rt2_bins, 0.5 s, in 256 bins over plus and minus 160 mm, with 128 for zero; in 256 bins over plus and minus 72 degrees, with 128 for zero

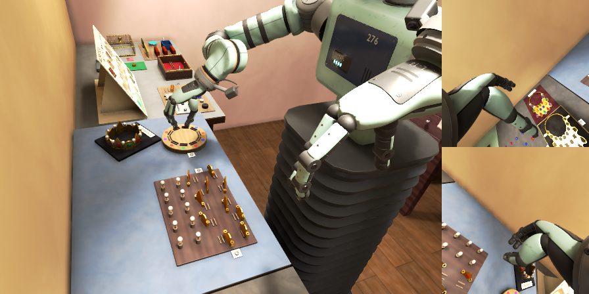R 463 -105 225, 9 -4 -99, 99 -13 10, 17, tips 13 24 105, 20 54 105, 5 54 105. L 420 373 462, 0 0 -100, -100 0 0, 81, tips 13 10 103, 18 -89 104, 3 -90 105. Base. Camera 615 533 651, -31 -73 -61, -94 34 6

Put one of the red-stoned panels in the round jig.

0 115 125 120 131 136 115 200 128 128 128 128 128 128 128 128 128 128 128 128 128 128 128 0 128 128 128 128 128 128 128 128 128 128 128 128
